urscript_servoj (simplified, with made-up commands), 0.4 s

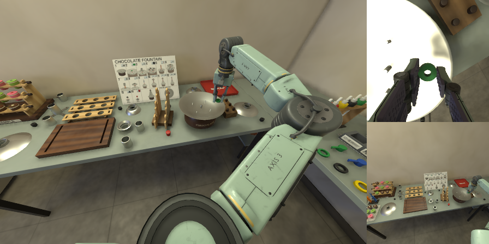R joints 50 107 -84 75 -77 98 -136, 812 -112 170, 4 -2 -100, -28 -96 1, 25. Torso joints 618. Base. Camera 237 10 549, 70 9 -71, 12 -99 0
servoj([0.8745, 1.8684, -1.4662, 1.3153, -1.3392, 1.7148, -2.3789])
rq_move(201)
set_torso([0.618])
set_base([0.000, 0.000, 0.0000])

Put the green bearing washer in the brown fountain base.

servoj([0.7684, 1.8388, -1.4922, 1.3296, -1.3303, 1.7029, -2.2881])
rq_move(222)
set_base([0.000, 0.000, -0.0001])
